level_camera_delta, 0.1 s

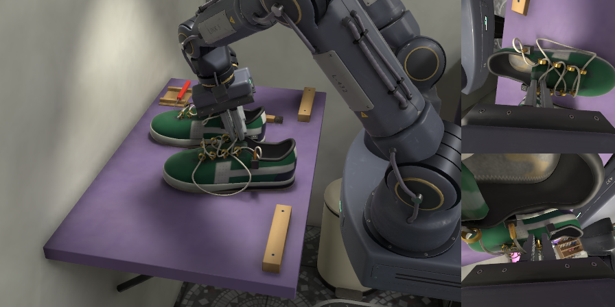R 13 554 963, 23 73 -65, 96 -28 3, 13. L 11 541 925, 28 96 6, -96 28 -3, 5. Base. Camera 645, 0 54 84, 100 0 0

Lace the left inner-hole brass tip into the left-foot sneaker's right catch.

R500500500500500500487 L500500500500500500495 B500500500
